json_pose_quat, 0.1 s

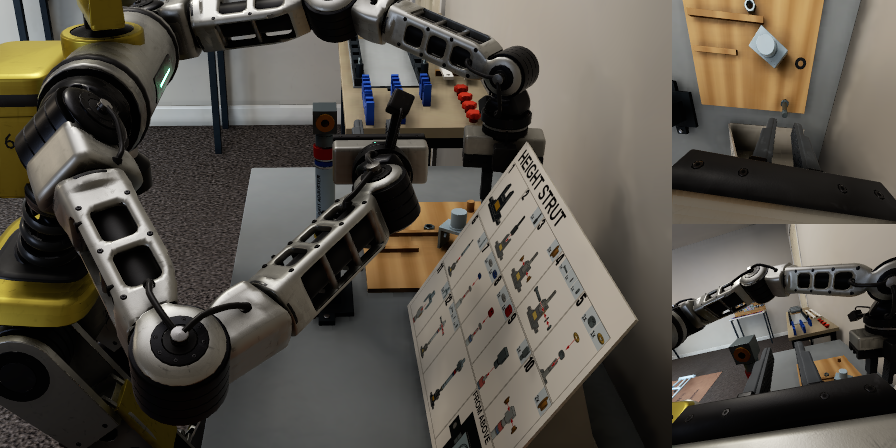R 386 -49 290, 1 100 0, 100 -1 0, 30. L 577 33 132, -1 0 -100, 99 -15 -1, 22. Base. Camera 308 -1038 669, 3 89 -46, 100 -3 0
{"right": {"position": [0.386, -0.049, 0.290], "rotation": [0.497, -0.503, -0.498, -0.502], "gripper": 0.030}, "left": {"position": [0.577, 0.033, 0.132], "rotation": [0.003, -0.757, -0.653, 0.003], "gripper": 0.022}, "base": [0.000, 0.000, 0.000]}

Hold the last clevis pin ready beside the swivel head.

{"right": {"rotation": [0.498, -0.502, -0.498, -0.502]}, "left": {"position": [0.578, 0.034, 0.111], "rotation": [-0.001, -0.751, -0.660, 0.001]}}
